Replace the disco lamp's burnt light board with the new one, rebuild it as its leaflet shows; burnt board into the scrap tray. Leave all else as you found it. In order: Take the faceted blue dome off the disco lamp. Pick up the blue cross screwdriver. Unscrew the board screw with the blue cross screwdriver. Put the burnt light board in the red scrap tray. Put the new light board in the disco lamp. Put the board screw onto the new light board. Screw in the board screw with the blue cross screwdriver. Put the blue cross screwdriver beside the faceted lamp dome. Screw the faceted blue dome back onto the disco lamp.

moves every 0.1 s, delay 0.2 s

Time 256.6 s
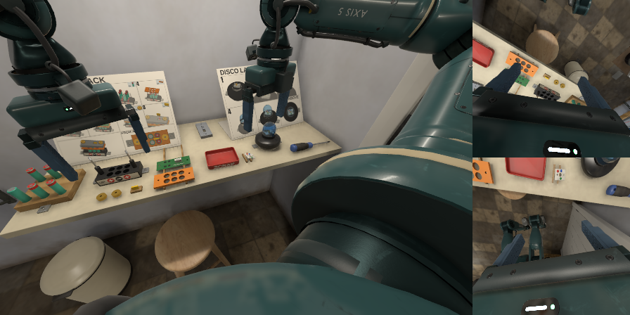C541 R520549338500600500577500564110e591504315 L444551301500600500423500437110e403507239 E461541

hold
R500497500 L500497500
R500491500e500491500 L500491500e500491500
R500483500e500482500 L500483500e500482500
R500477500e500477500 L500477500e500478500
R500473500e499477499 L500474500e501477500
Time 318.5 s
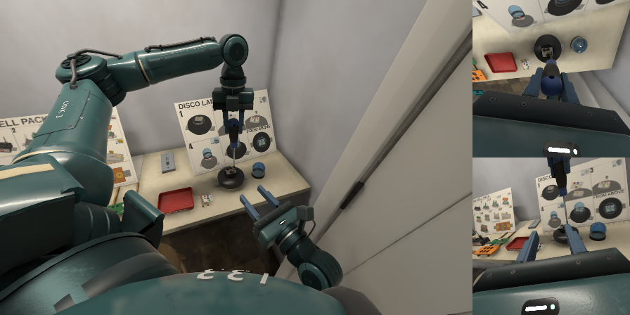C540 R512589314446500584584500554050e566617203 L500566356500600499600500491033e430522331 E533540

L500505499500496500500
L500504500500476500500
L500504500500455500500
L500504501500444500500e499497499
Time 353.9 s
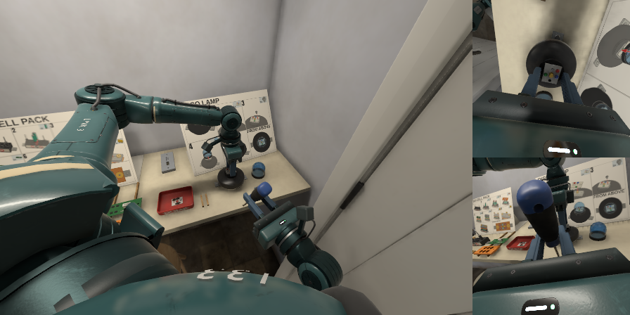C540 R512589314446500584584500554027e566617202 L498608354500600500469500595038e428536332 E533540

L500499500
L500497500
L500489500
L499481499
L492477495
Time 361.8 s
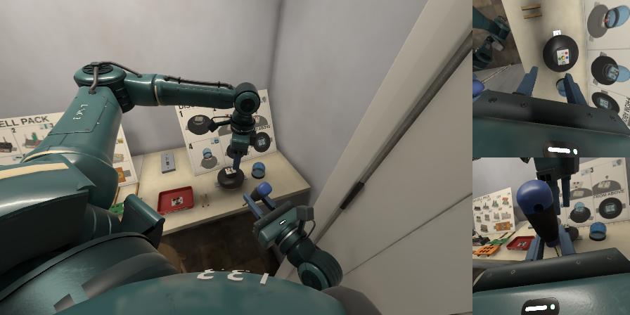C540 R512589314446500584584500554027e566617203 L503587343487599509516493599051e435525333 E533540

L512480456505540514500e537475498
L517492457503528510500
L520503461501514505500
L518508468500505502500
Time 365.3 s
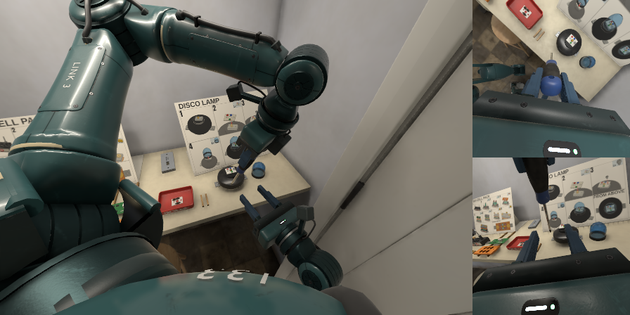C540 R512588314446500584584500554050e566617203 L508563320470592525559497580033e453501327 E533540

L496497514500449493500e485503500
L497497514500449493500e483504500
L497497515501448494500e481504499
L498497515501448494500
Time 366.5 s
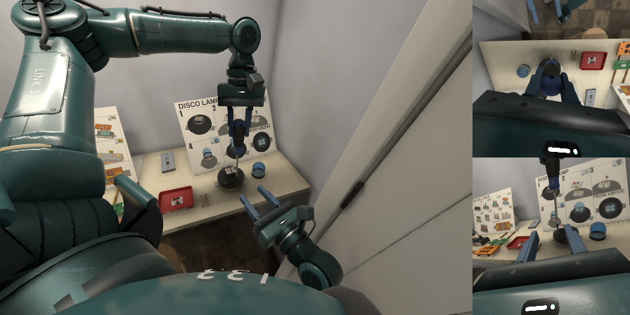C540 R512588314446500584584500554050e566617203 L504559341497599485402495483033e434504324 E533540

L496497520506448503500e496503500
L495497520506448503500
L495500517505455503500
L497503512504468503500
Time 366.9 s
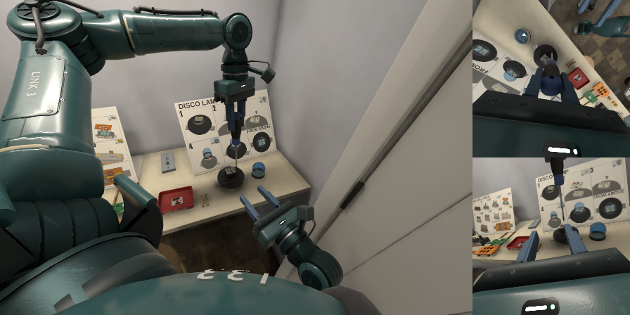C540 R512588314446500584584500554050e566617203 L502557350501600494443495418033e432505324 E533540

L498509506502481502500
L499513503501491500500
L499514501
L500511500
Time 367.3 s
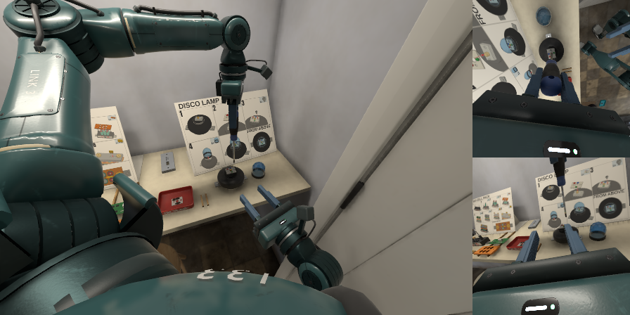C540 R512588314446500584584500554050e566617203 L500559355499600500491500400033e432504324 E533540

L500507499
hold
hold
hold
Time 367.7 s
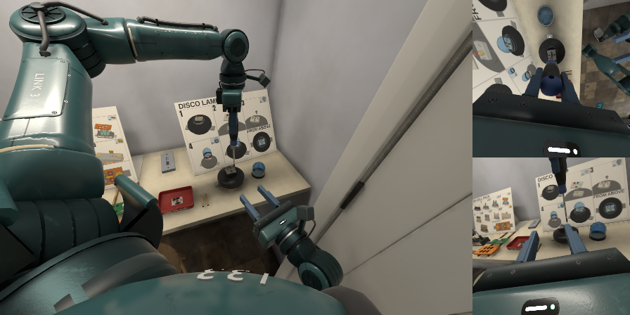C540 R512588314446500584584500554050e566617203 L500564355500600500493500400033e431506325 E533540

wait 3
L500502501
L500504502
L500504501e500505503
L500504500e499507503
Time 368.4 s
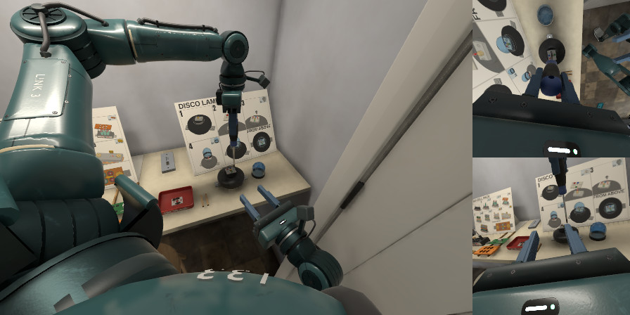C540 R512588314446500584584500554050e566617203 L500565356500600500493500400033e431506325 E533540

L500504500e500505502
L500505500500503500500
L500503500500519500500
L500503500500537500500
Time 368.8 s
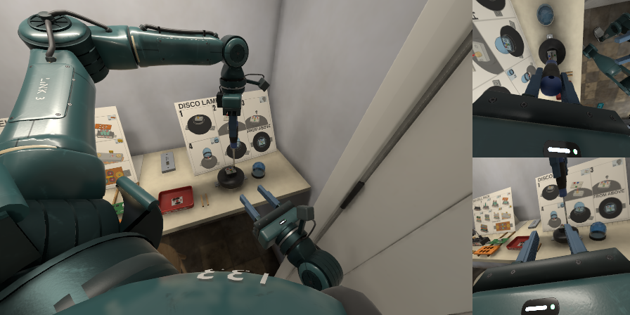C540 R512588314446500584584500554050e566617203 L500566356500600500493500400033e431508326 E533540

L500503501500545500500
L500503500500548500500e499505502
L500503500500547500500
L500503500500548500500
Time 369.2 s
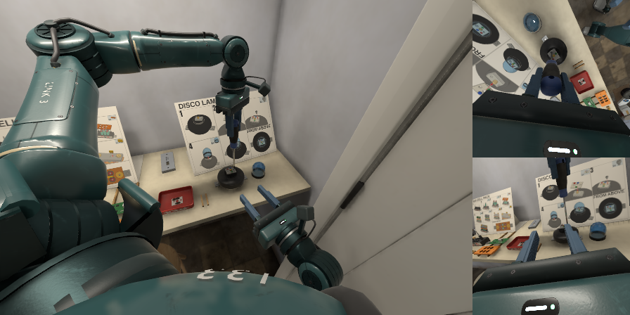C540 R512588314446500584584500554050e566617203 L501566356500600500442500418033e431511327 E533540

L500503501500548500500e499505502
L500503500500547500500
L500503500501547500500
L499503500500544499500e497504500
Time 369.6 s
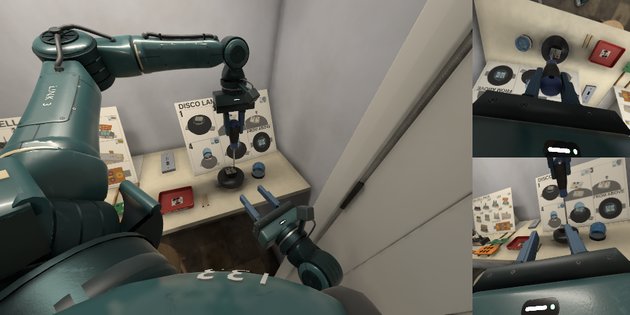C540 R512589314446500584584500554050e566617203 L501567356500600500403500476033e431513328 E533540

L499503501500527499500
L500503501500510500500
hold
hold
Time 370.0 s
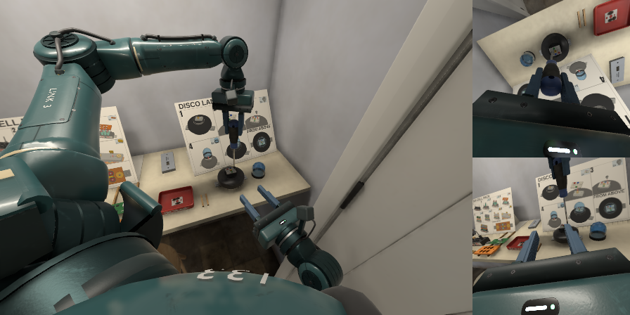C540 R512588314446500584584500554050e566617203 L501567355500600500403500526033e430514328 E533540

L500503500501524500500
L500503499501547499500
L500503500500555499500e498505501
L500503500500556500500
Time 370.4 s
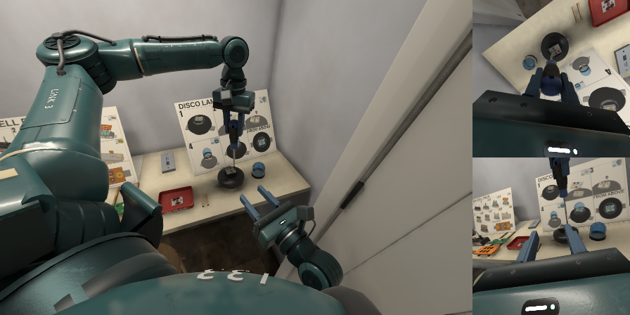C540 R512588314446500584584500554050e566617203 L501567355500600500413500549033e430515328 E533540

L500503500500556500500
L499503500500556499500e498506501
L499503500500556499500
L499503500500556499500
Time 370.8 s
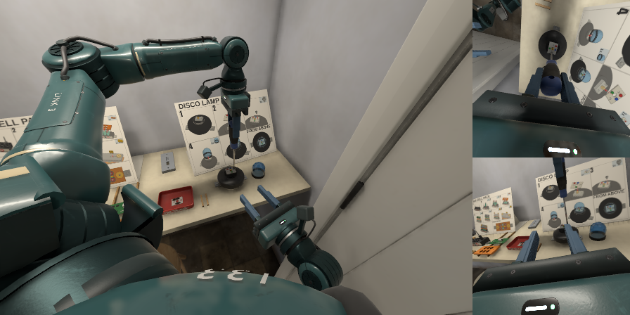C540 R512588314446500584584500554050e566617203 L501567355500600500478500598033e430517329 E533540

L499503501500556499500e499504501
L499503501500556499500
L500503500500556500500
L500503500500556500500e500504501
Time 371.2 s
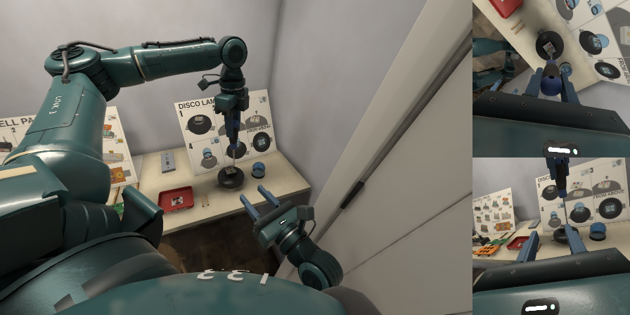C540 R512588314446500584584500554050e566617203 L500566355500600500558500581033e429519329 E533540

L500503501500556500500
L500503501499556500500
L500503501499557500500e500503501
L500503501500556500500
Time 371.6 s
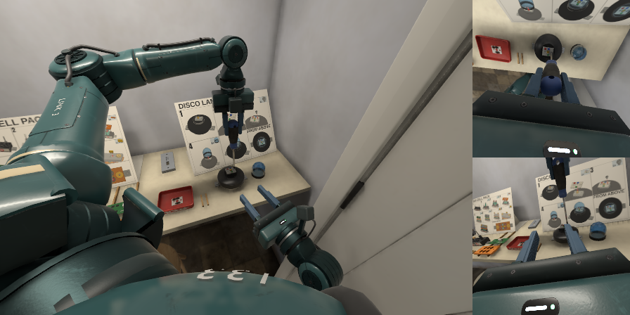C540 R512588314446500584584500554050e566617203 L500566355500600500599500511033e430521330 E533540

L500503500500556500500
L500503501500552500500e500503501
L499503501499533500500
L499503501499512500500
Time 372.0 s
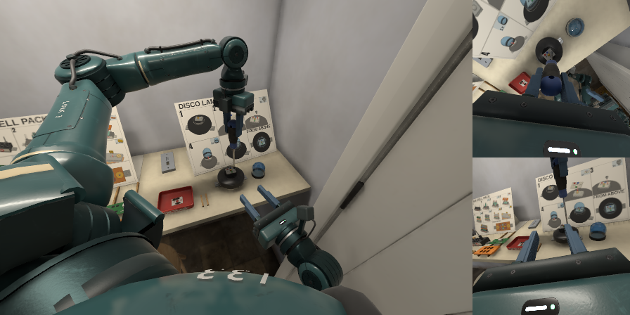C540 R512588314446500584584500554050e566617203 L500567356500600500575500434033e430522331 E533540

hold
hold
L500499500
L500496500500497501500
L500495500500476501500
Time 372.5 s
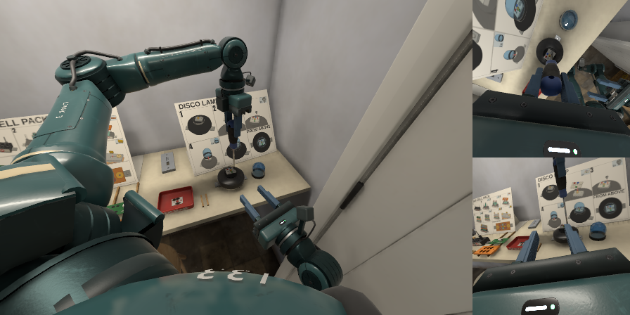C540 R512589314446500584584500554050e566617203 L500567356500600500561500421033e430523331 E533540

L500496499500454500500e501495499
L500498499500445500500e499494498
L500500499500444501500
L500500499500443501500
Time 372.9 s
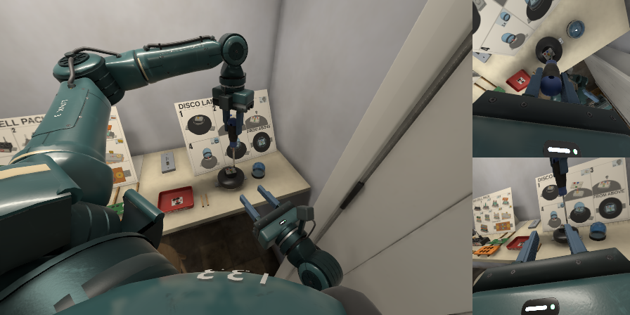C540 R512588314446500584584500554050e566617203 L500565356500600499590500456033e430521330 E533540

L500500499500443500500e499495498
L500500500500443500500
L500499499500443501500
L501500499500443501500e499495498
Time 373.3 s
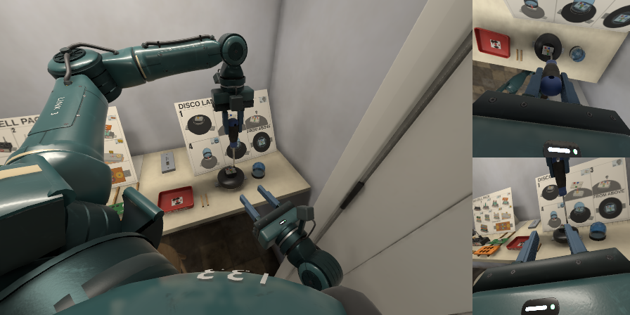C540 R512588314446500584584500554050e566616202 L500565355500600500592500540033e430520330 E533540

L501500499500443500500
L500499500500443500500
L500500500500442500500e500494498
L501500500500442500500
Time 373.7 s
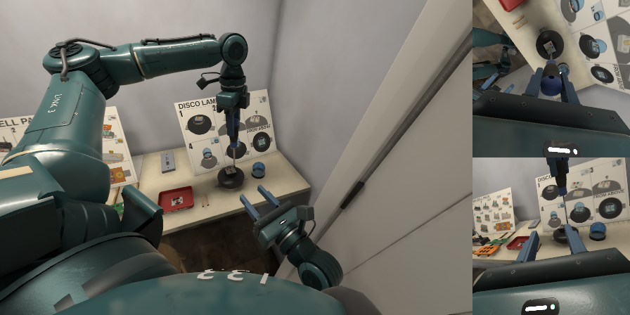C540 R512588314446500584584500554050e566617203 L500565355501600500529500596033e430518329 E533540

L501499500500443500500
L501500500499443500500e502494499
L501500501499443500500
L501499501500443501500
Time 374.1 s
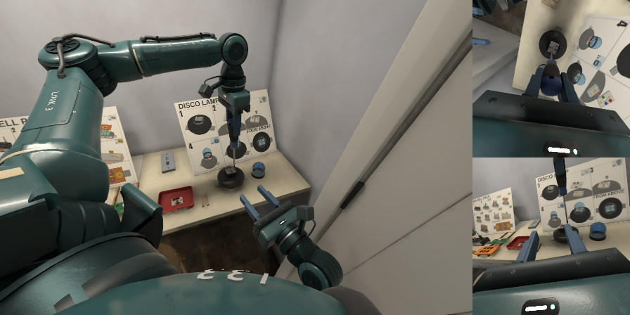C540 R512588314446500584584500554050e566617203 L501565355501600500445500584033e430516328 E533540

L500500500500443501500e502494498
L500500500500443500500
L500499501500443500500e501492497
L500499501500443500500
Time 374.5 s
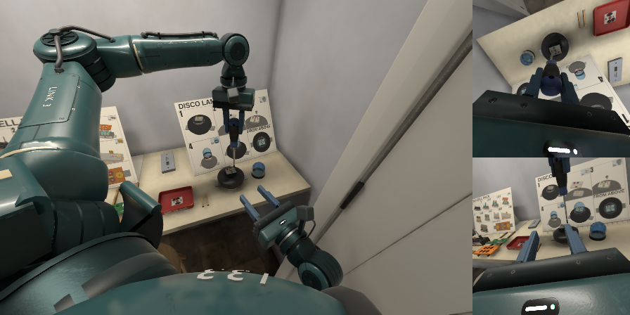C540 R512588314446500584584500554050e566616202 L501565355500600500401500512033e431513328 E533540

L500500501500447500500
L500502500500467500500
L500504500500488500500
L500505500
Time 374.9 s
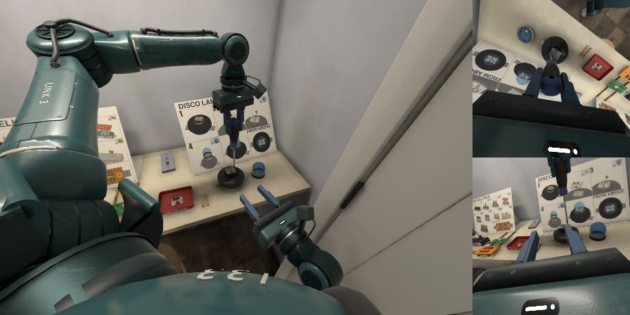C540 R512588314446500584584500554050e566617203 L501565356500600500422500438033e431511327 E533540

L500505500500504500500
L500504500500524500500e499501500
L500503500500546499500e498504501
L500504500500556499500
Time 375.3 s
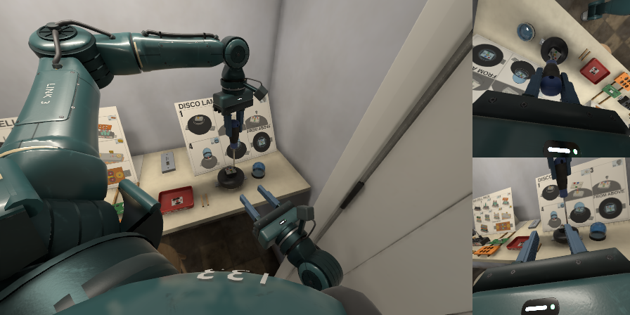C540 R512588314446500584584500554050e566617203 L501567356500600500420500439033e431512327 E533540

L500504500500558499500
L500504499500558499500e497506501
L500504500500558499500e499504501
L500504500500558499500e498505501
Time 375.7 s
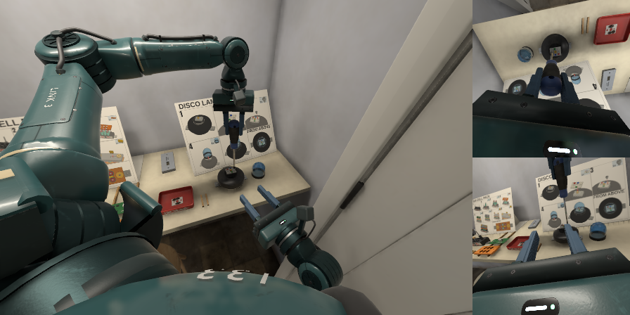C540 R512588314446500584584500554050e566617203 L501567355500600500402500518033e431514328 E533540

L499504500500558499500
L499504500500558499500
L499504500500559499500e499507502
L499504501500559499500e498505501
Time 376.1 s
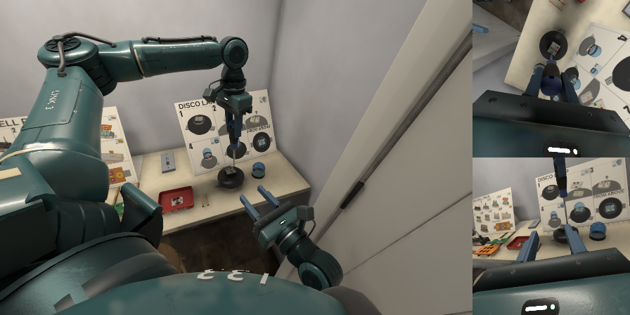C540 R512588314446500584584500554050e566617203 L501567355500600500449500586033e430516329 E533540

L499504501500557499500e498505501
L499504501500557499500e498506501
L500504501500558499500e499506501
L500504501500559499500e500506502
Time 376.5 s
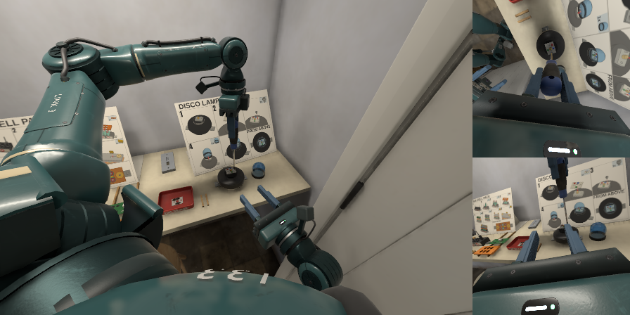C540 R512588314446500584584500554050e566617203 L500567355500600500533500594033e430518329 E533540

L500504501500558499500e500506502
L500504501500558499500e499505501
L500504501500558499500e499505501
L500504501500558499500e499505501
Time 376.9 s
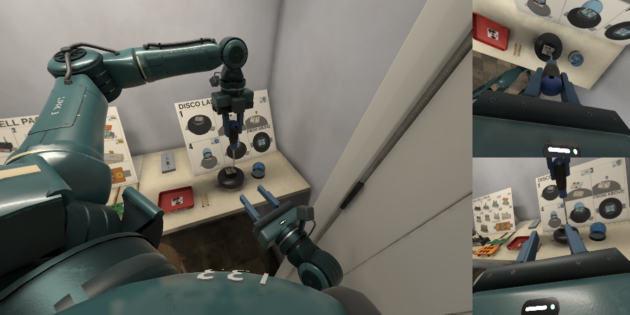C540 R512588314446500584584500554050e566617203 L500567356500600499594500535033e430520330 E533540

L500504501500558499500e499505501
L500504501500559499500e501506502
L500504501500554500500e500504501
L500504501500534500500e500504501
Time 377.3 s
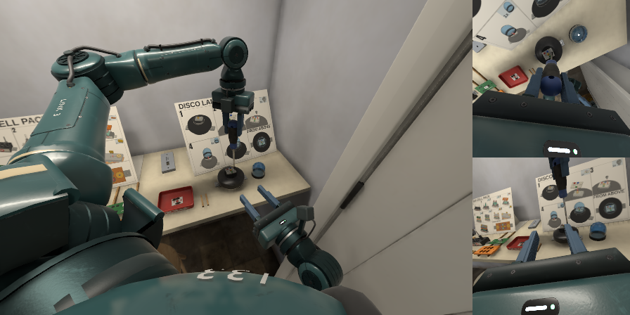C540 R512588314446500584584500554050e566617203 L500567356500600500587500451033e430521330 E533540

Le500504501
hold
L500504501500501500500
hold
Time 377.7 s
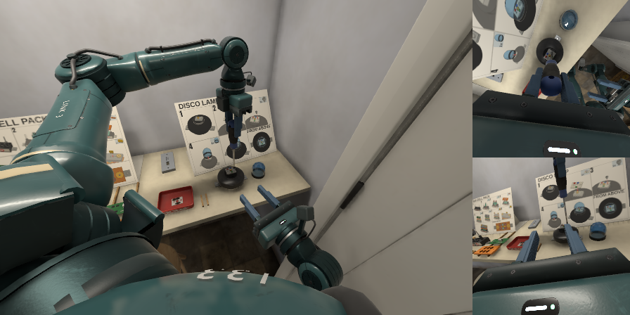C540 R512588314446500584584500554050e566617203 L500567356499600500561500421033e430522331 E533540

hold
L499499500
L499496500500496500500
L499495500500476500500
L500496500500454500500e499494498
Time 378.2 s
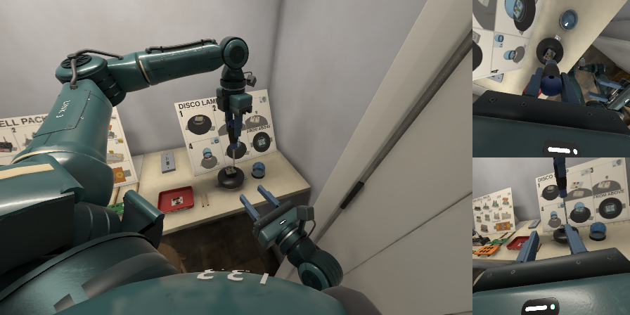C540 R512588314446500584584500554050e566617203 L500567356499600500560500420033e430522331 E533540

L500498499500445500500e499493498
L500499499500443501500
L500500499500443501500
L500500500500443500500e499495498
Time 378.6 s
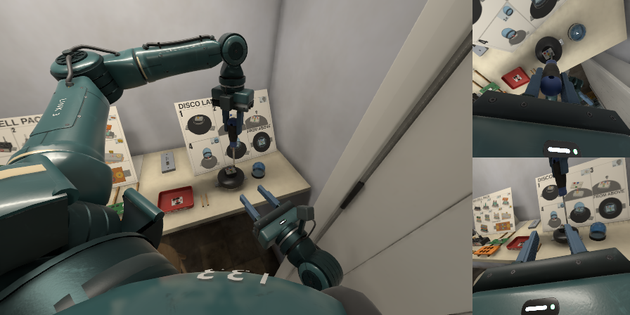C540 R512588314446500584584500554050e566617203 L500565356500600500594500465033e430521330 E533540

L500500500500443500500
L500499499500443500500
L501500499500443501500e500495498
L501500499499442500500
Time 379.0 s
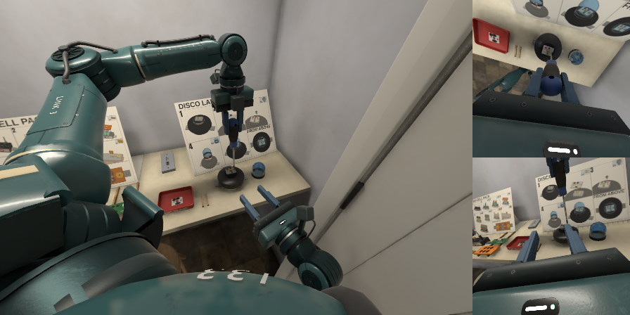C540 R512589314446500584584500554050e566617203 L500565355500600500587500549033e430519329 E533540

L501499500500442500500
L500500500500443500500e500494498
L500500500500443500500
L501500500499443500500
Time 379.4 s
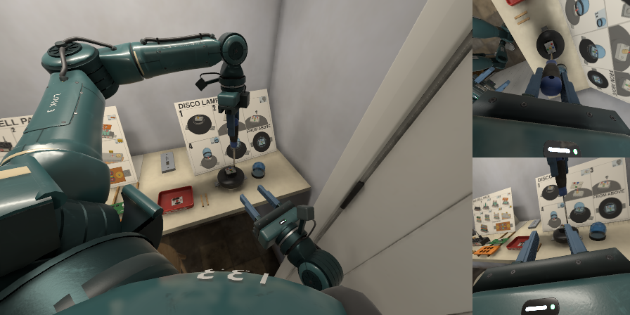C540 R512588314446500584584500554050e566617203 L500565355501600500518500598033e430517329 E533540

L501500500499443501500e502494499
L501500500500442501500
L501499500500442500500e501493498
L500500501500443500500
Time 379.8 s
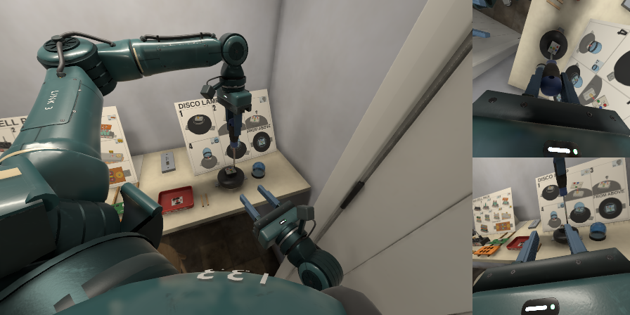C540 R512588314446500584584500554050e566617203 L501565355500600500437500578033e430515328 E533540

L500500501500443500500
L500499501500443500500e501492497
L500499500500442500500
L500500500500446500500
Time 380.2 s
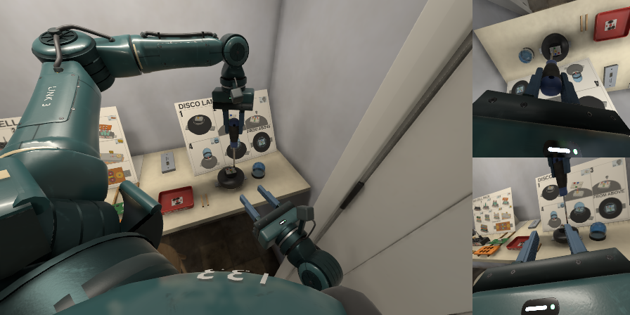C540 R512589314446500584584500554050e566617202 L501565355500600500400500502033e430513328 E533540

L500502500500468500500
L500504501500489500500
L500505500
L500505500500504500500
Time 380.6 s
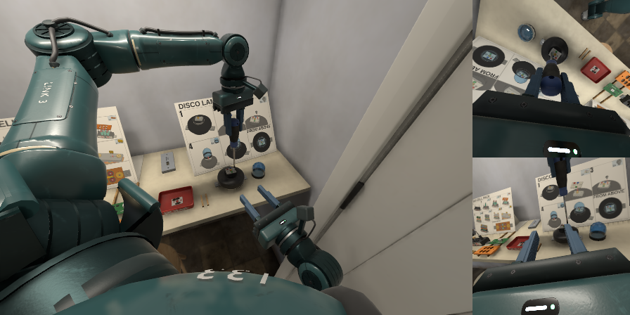C540 R512588314446500584584500554050e566617202 L501566356500600501423500436033e431511327 E533540

L501504500500524500500e500501500
L500503500500545500500e499503501
L500503500500556499500
L500503500500558499500
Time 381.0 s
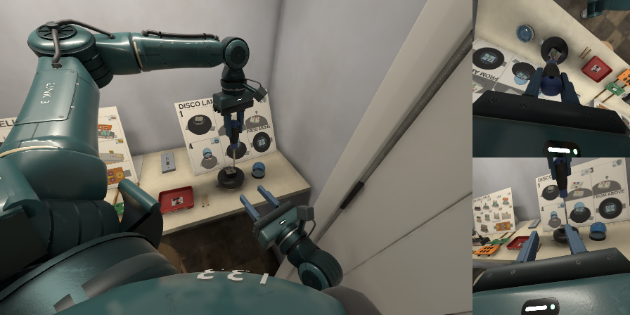C540 R512588314446500584584500554050e566617203 L501567356499600500416500446033e431511327 E533540

L500503500500558499500e498506501
L499503500500559499500
L499503500500559499500
L499503500500558499500e498507502
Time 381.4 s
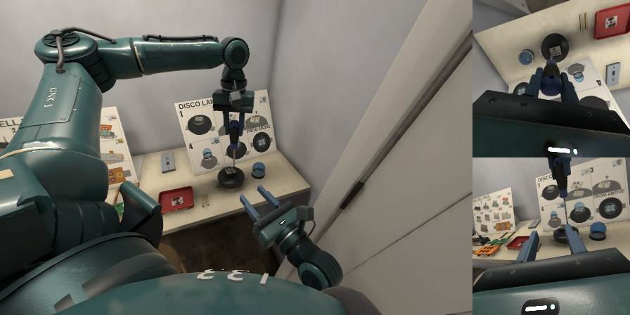C540 R512589314446500584584500554050e566617203 L501567355500600500404500528033e431514328 E533540

L500503500500557499500
L500503500500558499500e499504501
L499503500500558499500
L499503500500558499500
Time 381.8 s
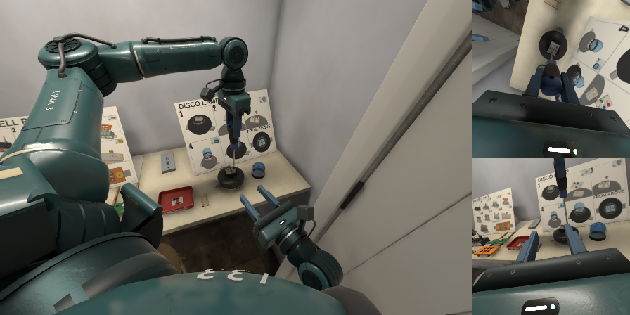C540 R512588314446500584584500554050e566617203 L500567355500600500459500591033e430516329 E533540

L499503501500558499500e499505501
L499503501500558499500
L500503501500558500500
L500503501500558500500e501504502
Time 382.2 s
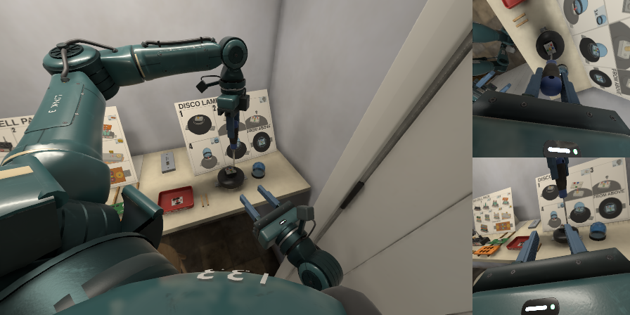C540 R512588314446500584584500554050e566617203 L500567355500600500543500590033e429518329 E533540

L500503501500558499500
L499503501500559499500
L500503501500558499500e500504501
L500503501500558500500
